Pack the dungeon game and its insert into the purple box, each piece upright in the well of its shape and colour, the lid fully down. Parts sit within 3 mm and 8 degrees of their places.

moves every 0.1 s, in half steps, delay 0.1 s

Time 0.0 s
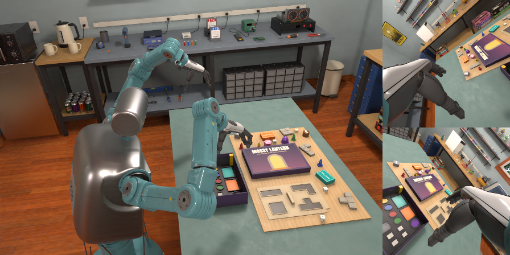C534 R527670467500600500592500539096t515488623i521606624m504606625e493665400 L497657568500600500408500461096t515512623i521394624m504394625e428647600

hold
R500496500 L498496500
R498486500e508498506 L498486498e510500500
R496474498e510492508 L496474498e514494498
R496464498500500498500e508480508 L496462498500500498500e512484496
R496454498e504470510 L496454498e508474492
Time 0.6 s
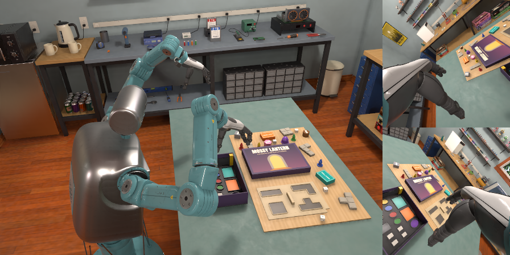C534 R526666467500600500592500539096t515488623i521606624m504606625e494664401 L497653568500600500408500461096t515512623i521394624m504394625e430646600

R498446500e502462514 L498446498e508468486
R500446500e500460514 L500446500e506466482
R500452500e498464512 L500452500e504466484
R500460500e498466506 L500460500e500468488
R500460500e496466506 L500460500e500466490
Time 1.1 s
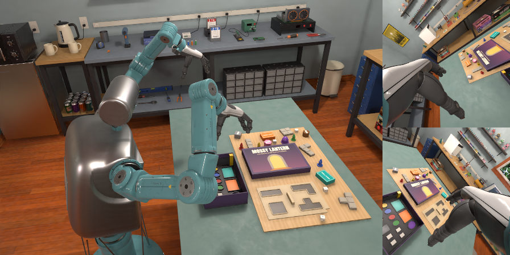C534 R526652467501600500592499539096t515488623i521606624m504606625e495654405 L496639568501600500408501461096t515512623i521394624m504394625e431638597

R500454500e496462508 L500454500e500464486
R500456500e496462508 L500456500e500466486
R500460500e496466506 L500462500e498468488
R500466500e496470504 L502468500e498470492
R500464500e496466504 L500464500e498468490
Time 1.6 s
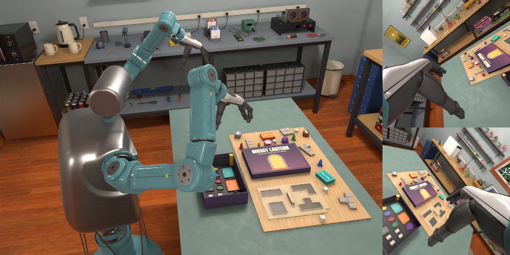C534 R526641467501600500592499539096t515488623i521606624m504606625e494645407 L496628568501600500408501461096t515512623i521394624m504394625e431629593

R500464500e494466504 L500462500e498468490
R502462500e496466506 L500462502e500468488
R502464502e496468506 L502464502e500470490
R502462502e498468508 L502462500e502468488
R502462500e498466508 L502462500e502466488
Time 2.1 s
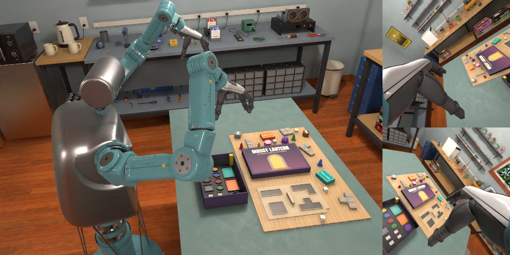C534 R526632467501600500592499539096t515488623i521606624m504606625e492636408 L496619568501600500408501461096t515512623i521394624m504394625e431621591

R502460500e498466510 L502460500e502466486
R502464502e498468510 L502464500e504470486
R502468502500500502500e500474510 L504468500e506474488
R502474500e500478508 L504476502500500502500e506478494
R502484502e502488508 L502484502e506490496
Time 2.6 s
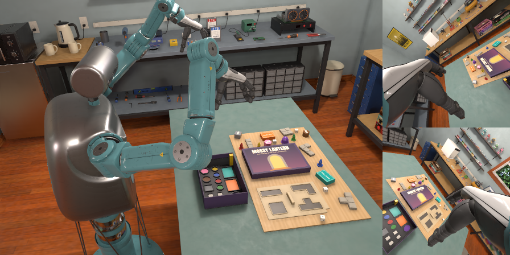C534 R526623467500600500592500539096t515488623i521606624m504606625e492628411 L497610568501600500408501461096t515512623i521394624m504394625e431613587

Re504500506 L502496502e508502496
R502502500
hold
hold
hold
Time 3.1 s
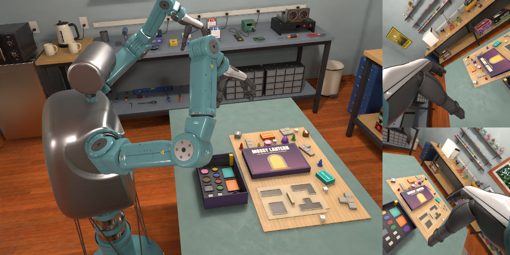C534 R527621468500600500592500539096t515488623i521606624m504606625e493627412 L498608568500600500408500461096t515512623i521394624m504394625e433612587

hold
B502504493
B506511479
B510520463
B514527449
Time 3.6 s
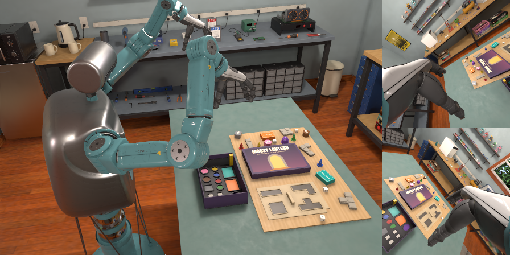C534 R526621465500600500594500535096t515488623i521606624m504606625e491627411 L501608567500600500406500465096t515512623i521394624m504394625e436612587

B517532439
L500500500 B519535434
B520535434
B518532439
B515527449
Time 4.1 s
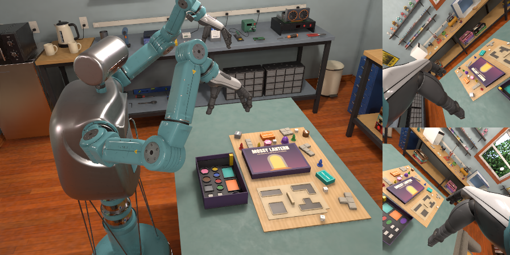C534 R521621453500600500599500512096t515488623i521606624m504606625e474627409 L520608558500600500401500488096t515512623i521394624m504394625e460612593

R499500498 B511520462
B506511477
B502505489
B500506487
B501515473
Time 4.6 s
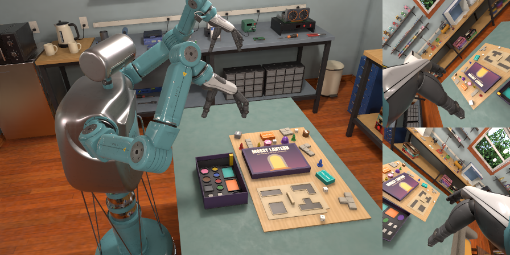C534 R517621448500600500600500501096t515488623i521606624m504606625e465627409 L528608552500600500400500499096t515512623i521394624m504394625e474612594

B503525456
B504532444
B505536436
B505537433
B505536434
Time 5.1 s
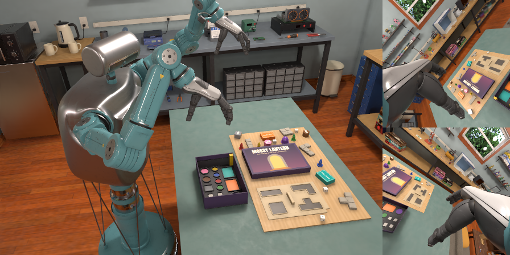C534 R504621441500600500598500482096t515488623i521606624m504606625e447627412 L534608541500600500402500518096t515512623i521394624m504394625e488612592

B504533441
B503527452
B502519466
B501509483
B499505491
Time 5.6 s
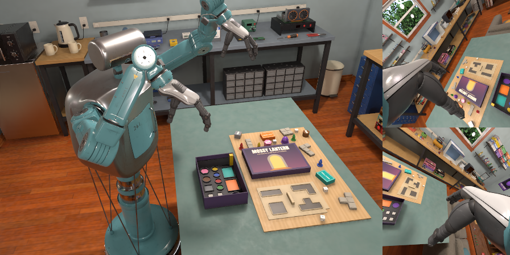C534 R490621437500600500593500464096t515488623i521606624m504606625e427627420 L538608530500600500407500536096t515512623i521394624m504394625e504612588

B497509483
B495519467
B492528451
B491535440
B490539434
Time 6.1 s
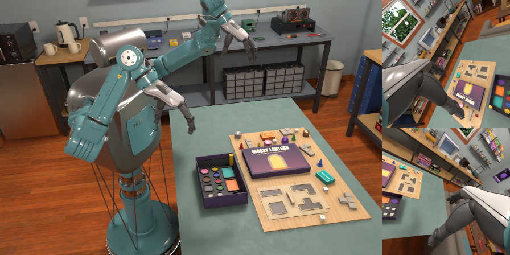C534 R478621437500600500589500454096t515488623i521606624m504606625e415627426 L536608524500600500412500547096t515512623i521394624m504394625e508612586

B490539434
B491536438
B492531447
B494523459
B496514475
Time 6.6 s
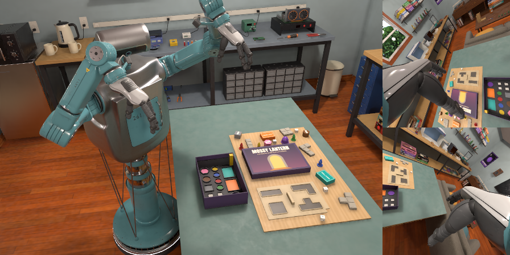C534 R454621442500600500576500435096t515488623i521606624m504606625e390627446 L531608514500600500424500565096t515512623i521394624m504394625e518612580

B498506489
B496505488
B491511474
B484520457
B479527444
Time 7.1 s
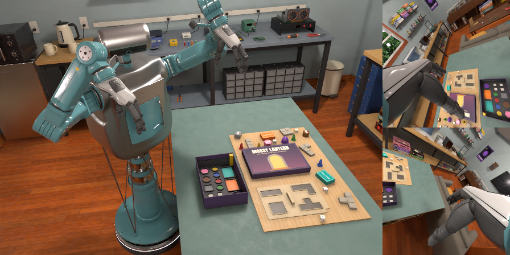C534 R444621444500600500570500428096t515488623i521606624m504606625e381627455 L527608509500600500430500572096t515512623i521394624m504394625e520612577

B477531436
B477532433
B478531436
B480527443
B484522454
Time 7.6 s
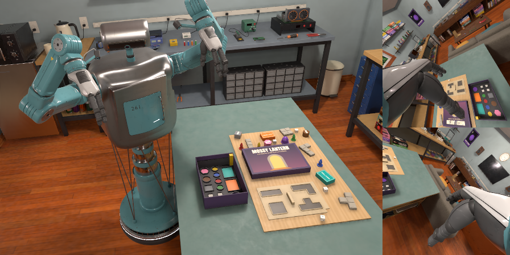C534 R415621461500600500551500414096t515488623i521606624m504606625e357627484 L510608504500600500449500586096t515512623i521394624m504394625e520612571

B489515468
B495506485
hold
hold
hold
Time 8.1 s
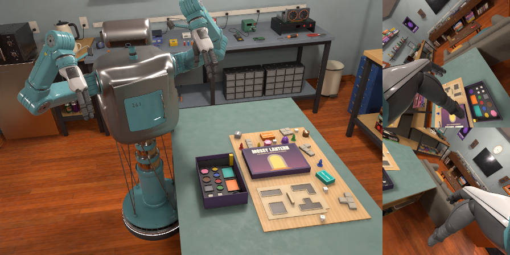C534 R406621467500600500544500410096t515488623i521606624m504606625e348627499 L505608503500600500456500590096t515512623i521394624m504394625e519612569

hold
hold
hold
hold
E513499
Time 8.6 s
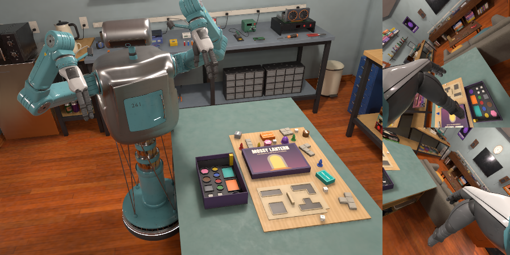C534 R406621467500600500544500410096t515488623i521606624m504606625e348627498 L505608503500600500456500590096t515512623i521394624m504394625e519612568

E538496
E572493
E604490
E627488
E637487
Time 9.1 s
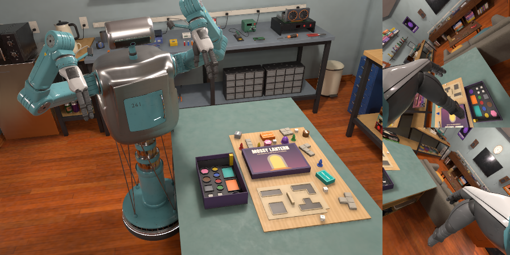C534 R406621467500600500544500410096t515488623i521606624m504606625e348627498 L505608503500600500456500590096t515512623i521394624m504394625e519612568

E632488
E614489
E583492
E548495
hold
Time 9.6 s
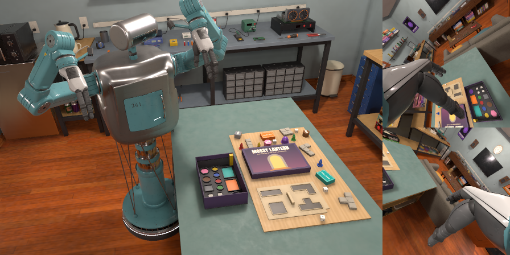C534 R406621468500600500544500410096t515488623i521606624m504606625e348627498 L505608503500600500456500590096t515512623i521394624m504394625e519612568

hold
hold
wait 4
Li499500500m500510500
Li497500500m500534493
Li495500500m501554471
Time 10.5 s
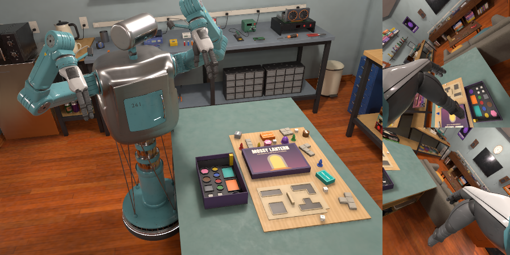C534 R406621468500600500544500410096t515488623i521606624m504606625e348627498 L505608503500600500456500590096t515512623i521394624m504396625e519612568

Li495500500m502547457
Lm502525463
hold
Lm500502493
Lm500500495
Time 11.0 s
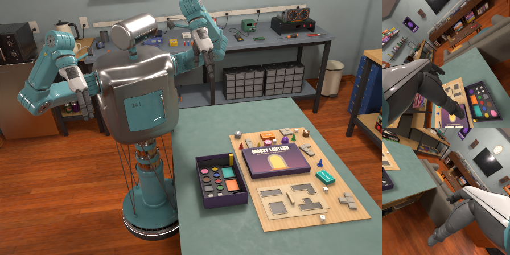C534 R406621468500600500544500410096t515488623i521606624m504606625e348627498 L505608503500600500456500590072t515512623i515395624m506456580e519612568

hold
hold
hold
L503504498501500502500
L509514495500500504500
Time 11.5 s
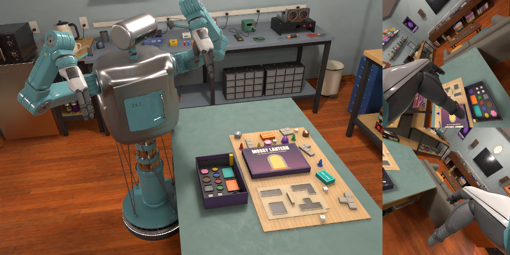C534 R406621468500600500544500410096t515488623i521606624m504606625e348627498 L505608503500600500456500590072t515512623i515395624m506456575e519612568

L517526493500502507500
L524536490500502512500
L532544488502502515500e525546495
L539556487501500518500e528558493
Re502500499 L546568487500498521500e534568499
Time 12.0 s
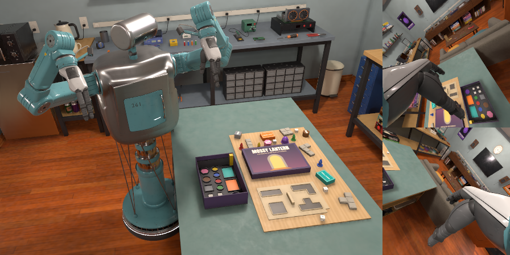C534 R406621468500600500544500410096t515488623i521606624m504606625e348627498 L510617501490599501458495590072t515512623i515395624m506456575e524619568

L554578489500496521500e538572506
L560586495499496522500e541580511
L566594501500494523500e539592519
L573602506500490523500e537598527
L578606515500486523500e536596537
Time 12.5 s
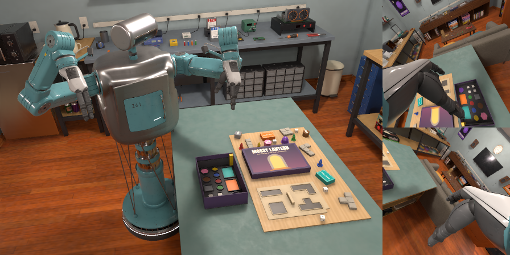C534 R406621467500600500544500410096t515488623i521606624m504606625e348627498 L525639499470595500456487589072t515512623i515395624m506456575e534639570

L582612526500484521500e533600548
L586614536501482518500e529596557
L587614549501478513500e525592567
L585610562502476511500e521586576
L582606570502476508500e515576581
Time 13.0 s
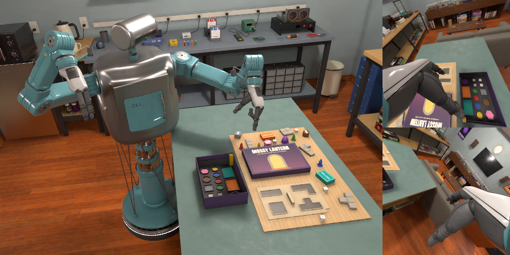C534 R406621467500600500544500410096t515488623i521606624m504606625e348627498 L546668508455589493444479580072t515512623i515395624m506456575e542664583

L582600577504476502500e510566585
L576590583504476500500e506554587
L572578588507478496500e504544586
L566566589508480493500e503532584
L558556587508482491500e501524581
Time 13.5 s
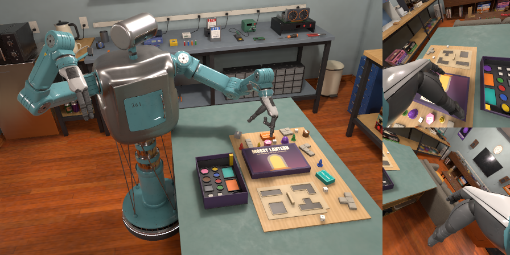C534 R406621468500600500544500410096t515488623i521606624m504606625e348627498 L566692529457589487429476566072t515512623i515395624m506456575e544681606

L553544583507484489500e499516574
L547534577509486488500
L538524568509488488500
L530516559507492489500
L526512549506494490500
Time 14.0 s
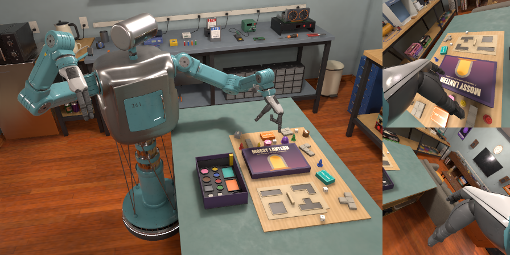C534 R406621468500600500544500410096t515488623i521606624m504606625e348627498 L578701548467594487419479555072t515512623i515395624m506456575e544685625

L521508541507494492500
L514504529505496493500
L509502520504498495500
hold
L502502503
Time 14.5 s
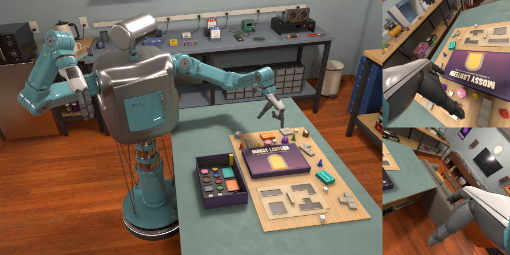C534 R406621468500600500544500410096t515488623i521606624m504606625e348627498 L583703558475596491415483550072t515512623i515395624m506456575e544684633

hold
L500500500
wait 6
L502512503493500495500t500495502i500510502
L507526508482500489500t500490502i500516502
L512538512474500487500t500489501i500515501
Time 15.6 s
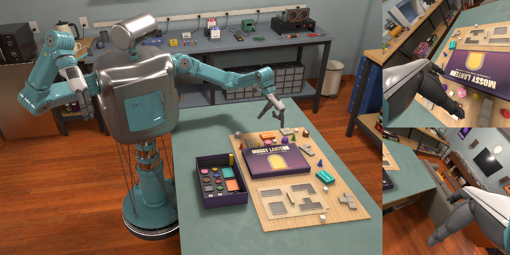C534 R406621467500600500544500410096t515488623i521606624m504606625e348627498 L584704558476596489415484551070t515511623i515397624m506456575e543685634

L514542515470500485500t500488500i500511500
L513544518470500485500t500490500i500511500
L513542518472500484500t500490500i500510500
L511536515476500486500t500489500i500504500
L508530509481498488500t500490500i500503500
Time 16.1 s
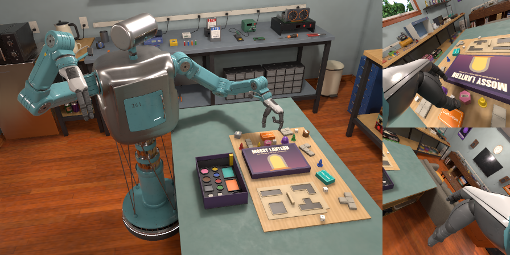C534 R406621468500600500544500410096t515488623i521606624m504606625e348627498 L587714561488593465415509552041t515493625i515420626m506456575e530698643

L506518506489498493500t500494500i501509499m500500499
Lt500501500i500502500
Lt500501500i500501500
Lt500499499i500497500
Lt500498500i500498500
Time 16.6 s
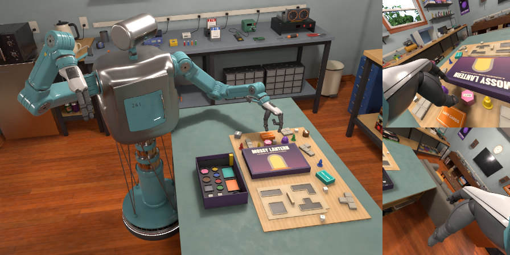C534 R406621468500600500544500410096t515488623i521606624m504606625e348627498 L589718563494590457415518550031t515486625i516424625m506456574e524703645

L498500492501502502500
L492500479
L491502477
hold
hold
